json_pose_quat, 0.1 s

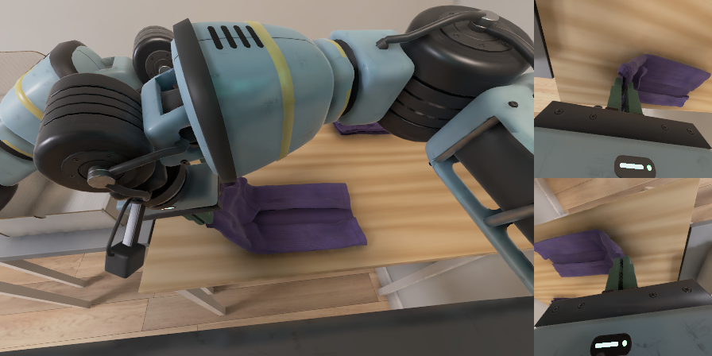R 377 84 144, 15 -13 -98, 1 99 -13, 4. L 495 75 130, -6 -14 -99, 2 -99 14, 7. Base. Head -5 52. Camera 204 -7 458, 61 -5 -79, -9 -100 0
{"right": {"position": [0.377, 0.084, 0.144], "rotation": [0.077, 0.000, 0.995, -0.067], "gripper": 0.004}, "left": {"position": [0.495, 0.075, 0.130], "rotation": [0.071, 0.997, 0.007, -0.031], "gripper": 0.007}, "base": [0.000, 0.000, 0.000], "head": [-0.088, 0.907]}

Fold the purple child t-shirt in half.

{"right": {"position": [0.377, 0.060, 0.161], "rotation": [0.076, 0.000, 0.995, -0.068], "gripper": 0.001}, "left": {"position": [0.495, 0.053, 0.145], "rotation": [0.069, 0.997, 0.007, -0.031], "gripper": 0.008}}
